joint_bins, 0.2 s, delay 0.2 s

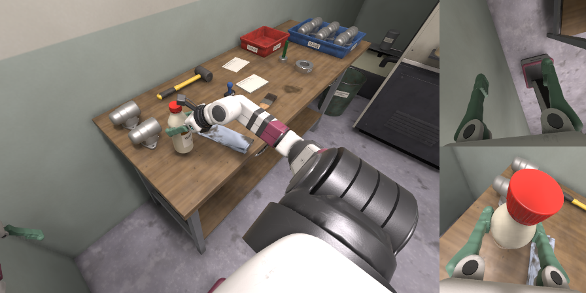R joints 12 46 88 -116 48 -21, 547 -318 151, 78 26 -57, 31 -95 0, 70. L joints 50 5 53 9 -101 11, 563 211 67, 0 0 -100, 0 -100 0, 100. Torso joints 862. Camera 104 -57 626, 44 -46 -77, -72 -69 0

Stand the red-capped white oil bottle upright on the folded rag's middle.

120 142 108 169 121 91 155 128 128 128 128 128 128 255 128
